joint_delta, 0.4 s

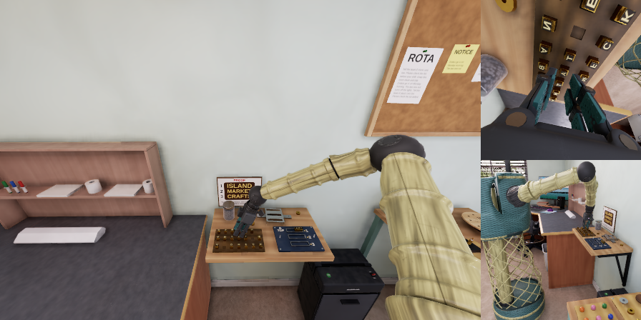R joints 118 43 39 110 -65 -36 -31, 711 -176 70, 8 36 -93, -97 25 1, 27. Torso joints 715. Base. Camera 139 -25 728, 88 -24 -41, -26 -96 0

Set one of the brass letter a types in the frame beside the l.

R493479499498497518517500 B500500500
